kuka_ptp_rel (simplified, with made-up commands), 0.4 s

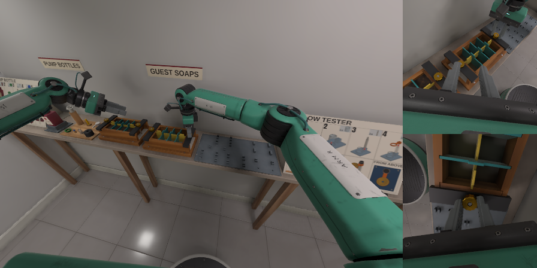R joints 91 -4 -91 57 -88 91 -39, 663 112 904, -2 -1 -100, 98 18 -2, 25. L joints 97 76 -90 94 -47 57 -53, 631 396 1043, 41 -71 -57, -87 -50 1, 33. Torso joints 550. Base. Camera 140 10 1350, 76 6 -65, 8 -100 0

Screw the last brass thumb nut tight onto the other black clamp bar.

R: PTP_REL {A1 0.20, A2 -0.10, A3 -0.40, A4 -0.22, A5 0.51, A6 -0.09, A7 44.48}
R: GRIP(0.0)
